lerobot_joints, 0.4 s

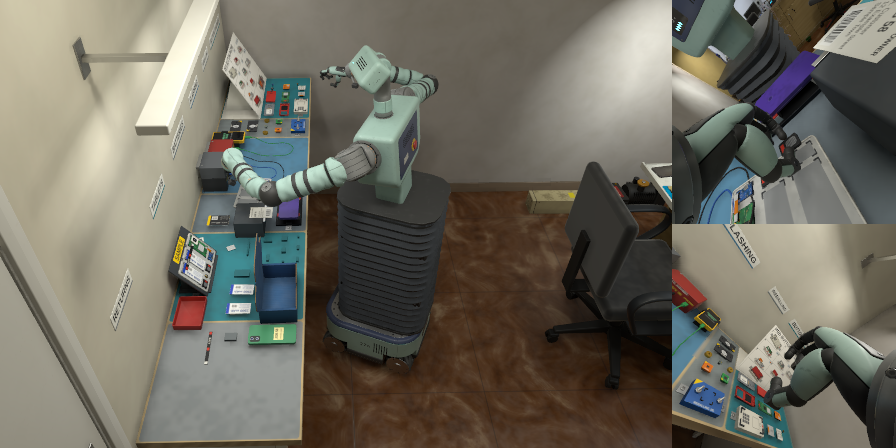R joints -19 73 39 135 66 -54 44, 430 -401 270, 56 -5 -83, 82 16 55, 19, tips 14 17 91, 14 61 92, 6 37 62. L joints 63 37 -49 67 149 -139 -61, 474 176 34, -1 3 -100, 91 41 0, 7, tips 14 -25 90, 15 -51 92, 6 -37 53. Torso joints 245. Base. Camera -464 1690 1450, 28 -69 -66, -93 -38 0
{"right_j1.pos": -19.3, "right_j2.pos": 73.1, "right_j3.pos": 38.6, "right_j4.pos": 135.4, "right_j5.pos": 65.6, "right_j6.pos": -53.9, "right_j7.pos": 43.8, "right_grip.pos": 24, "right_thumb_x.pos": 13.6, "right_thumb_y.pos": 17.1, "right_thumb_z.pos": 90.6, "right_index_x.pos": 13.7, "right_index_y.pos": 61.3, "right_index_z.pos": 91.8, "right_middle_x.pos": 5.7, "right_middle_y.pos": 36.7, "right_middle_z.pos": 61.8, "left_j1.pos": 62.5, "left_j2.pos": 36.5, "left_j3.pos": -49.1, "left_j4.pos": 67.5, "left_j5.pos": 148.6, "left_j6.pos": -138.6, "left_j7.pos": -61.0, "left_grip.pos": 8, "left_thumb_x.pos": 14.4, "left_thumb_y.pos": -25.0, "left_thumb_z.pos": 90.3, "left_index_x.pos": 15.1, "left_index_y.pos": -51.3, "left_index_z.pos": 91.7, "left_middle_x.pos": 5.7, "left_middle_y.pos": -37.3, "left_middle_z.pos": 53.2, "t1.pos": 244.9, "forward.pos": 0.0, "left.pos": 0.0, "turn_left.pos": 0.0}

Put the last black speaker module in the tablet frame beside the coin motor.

{"right_j1.pos": -19.4, "right_j2.pos": 73.1, "right_j3.pos": 38.6, "right_j4.pos": 135.4, "right_j5.pos": 65.7, "right_j6.pos": -53.8, "right_j7.pos": 43.7, "right_grip.pos": 24, "right_thumb_x.pos": 13.7, "right_thumb_y.pos": 17.1, "right_thumb_z.pos": 90.7, "right_index_x.pos": 13.5, "right_index_y.pos": 61.4, "right_index_z.pos": 91.8, "right_middle_x.pos": 5.7, "right_middle_y.pos": 36.7, "right_middle_z.pos": 61.9, "left_j1.pos": 61.9, "left_j2.pos": 34.0, "left_j3.pos": -48.9, "left_j4.pos": 64.0, "left_j5.pos": 145.8, "left_j6.pos": -140.0, "left_j7.pos": -65.1, "left_grip.pos": 0, "left_thumb_x.pos": 14.3, "left_thumb_y.pos": -28.9, "left_thumb_z.pos": 88.3, "left_index_x.pos": 15.5, "left_index_y.pos": -46.6, "left_index_z.pos": 89.4, "left_middle_x.pos": 5.7, "left_middle_y.pos": -37.4, "left_middle_z.pos": 53.1, "t1.pos": 244.9, "forward.pos": -0.1, "left.pos": 0.0, "turn_left.pos": 0.0}
